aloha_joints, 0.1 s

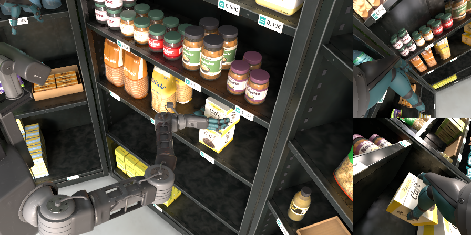R joints 75 25 -89 65 -11 -83 -169, 802 -278 1118, 100 -9 0, -9 -100 0, 96, tips 3 9 124, 21 133 106, 4 131 110, -13 132 105. L joints 150 64 -102 93 100 -98 29, 457 369 1437, 0 0 -100, -100 0 0, 96, tips 15 12 123, 21 -106 124, 4 -106 125, -13 -107 122. Torso joints 378. Camera -176 -805 2148, 57 42 -70, 60 -80 1
[2.611, 1.111, -1.773, 1.621, 1.752, -1.714, 0.506, 1.00, 0.015, 0.012, 0.123, 0.021, -0.106, 0.124, 0.004, -0.106, 0.125, -0.013, -0.107, 0.122, 1.314, 0.440, -1.558, 1.138, -0.195, -1.448, -2.950, 1.00, 0.003, 0.009, 0.124, 0.021, 0.133, 0.106, 0.004, 0.131, 0.110, -0.013, 0.132, 0.105, 0.378]

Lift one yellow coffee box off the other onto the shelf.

[2.611, 1.111, -1.773, 1.623, 1.752, -1.714, 0.508, 1.00, 0.015, 0.012, 0.123, 0.021, -0.106, 0.124, 0.004, -0.106, 0.125, -0.013, -0.107, 0.122, 1.313, 0.463, -1.558, 1.153, -0.199, -1.441, -2.947, 0.97, 0.007, 0.037, 0.124, 0.021, 0.124, 0.113, 0.004, 0.123, 0.114, -0.013, 0.123, 0.111, 0.378]
